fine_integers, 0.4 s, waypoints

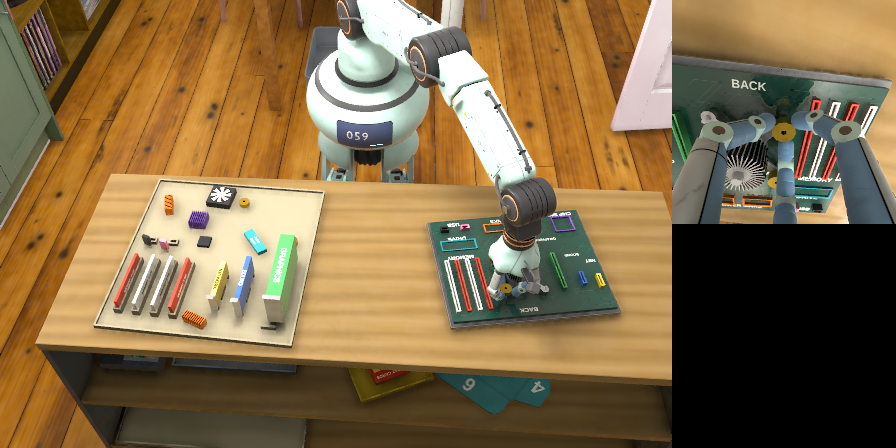R 616 317 52, 0 -1 -100, -24 -97 1, 23, tips 0 -19 147, 17 8 147, -16 12 147. Base. Camera 1474 85 1176, -67 -9 -74, -8 100 -4
61554,31653,5234,31110,-3855,15,2252,0,-1896,14658,1705,767,14661,-1621,1191,14680,0,0,0

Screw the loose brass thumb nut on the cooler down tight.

61629,31646,5244,30910,4901,-59,3626,0,-2696,14658,2305,1267,14661,-2248,1365,14663,-69,4,1
